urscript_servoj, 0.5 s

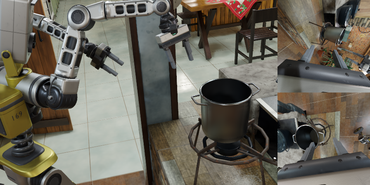R joints 154 4 117 74 13 73 66, 338 -577 569, 2 -33 -94, -81 55 -20, 60. L joints 136 -2 -119 98 -30 7 -106, 387 -221 459, 20 -80 -56, 7 -56 83, 60. Torso joints 422. Camera -573 -1070 1016, 69 54 -48, 57 -82 -10
servoj([2.6820, 0.0678, 2.0397, 1.2928, 0.2240, 1.2734, 1.1568]) # right
rq_move(115) # right
servoj([2.3782, -0.0305, -2.0852, 1.7093, -0.5268, 0.1255, -1.8478]) # left
rq_move(115) # left
set_torso([0.422])

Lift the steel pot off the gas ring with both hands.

servoj([2.6867, 0.1345, 2.0983, 1.3963, 0.1891, 0.9799, 0.8145]) # right
servoj([2.0567, -0.2323, -2.1577, 1.5782, -0.5387, -0.4338, -1.9536]) # left
